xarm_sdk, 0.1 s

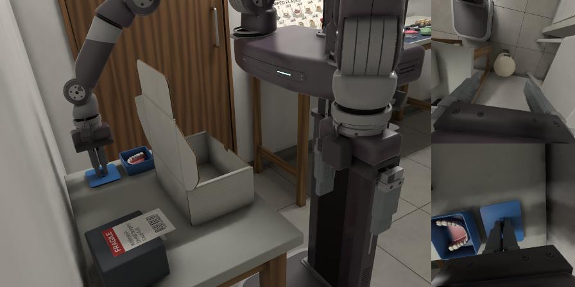R 547 -208 871, 0 10 -99, 100 0 0, 9. L 276 389 1022, -1 0 -100, 0 100 0, 94. Base. Camera 613 675 1346, -38 -81 -46, -88 46 -8
right.set_servo_cartesian([547.4, -208.2, 871.4, 179.9, -5.8, 90.3])
right.set_gripper_position(80)
left.set_servo_cartesian([275.6, 389.0, 1022.1, -179.9, -0.4, 180.0])
left.set_gripper_position(850)
base.move(0.0, 0.0, 0.0)

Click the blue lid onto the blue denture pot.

right.set_servo_cartesian([546.5, -207.7, 880.5, 180.0, -5.7, 90.3])
right.set_gripper_position(47)
left.set_servo_cartesian([275.6, 388.8, 1022.2, -179.9, -0.4, 180.0])
base.move(-0.2, 0.2, 0.0)
